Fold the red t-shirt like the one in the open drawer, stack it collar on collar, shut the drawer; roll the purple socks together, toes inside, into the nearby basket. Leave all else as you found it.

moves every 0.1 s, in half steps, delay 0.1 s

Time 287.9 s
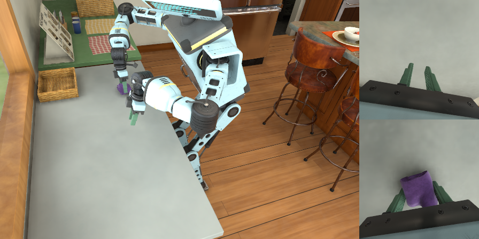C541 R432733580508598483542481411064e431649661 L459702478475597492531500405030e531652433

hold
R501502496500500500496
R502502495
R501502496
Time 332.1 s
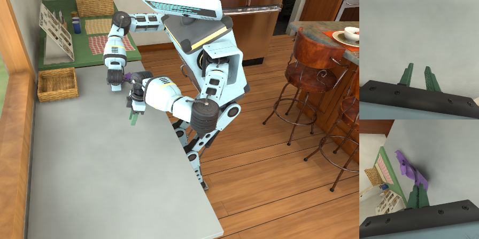C541 R424720572482568571517574434003e433644600 L459702478475596492531500405030e531652433

R507536472
R505532477501498502500
R504528482
R504522486500500500500
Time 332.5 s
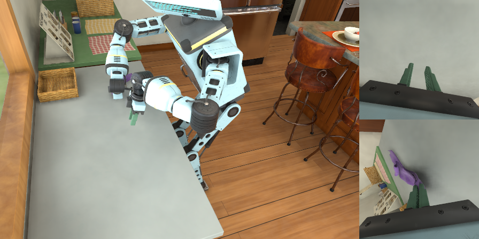C541 R425727566480567572517574435003e436650593 L459702478475596492531500405030e531652433

R501516491
hold
R501502497
hold
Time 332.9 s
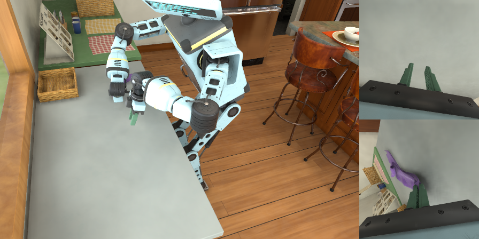C541 R425730565480567572517574435003e437652592 L459702478475596492531500405030e531652433

hold
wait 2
R501500502500500500515
R500500500500500500511
hold
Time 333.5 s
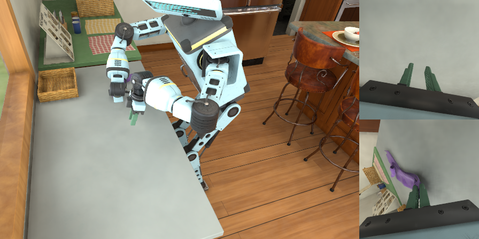C541 R425730565480567572517574435015e437652592 L459702478475596492531500405030e531652433

R500500500
R500498500500500500504
R501496496
R503490490
R505484484
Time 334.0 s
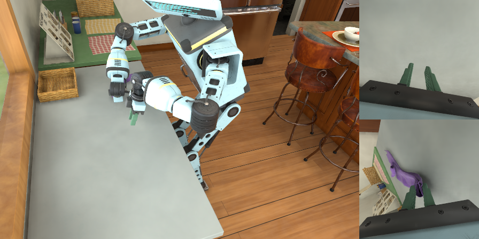C541 R426729564480567572517574435018e437652591 L459702478475596492531500405030e531652433

R504480480
R505476484497500497500
R504472488492502496500
R503464490488504496500
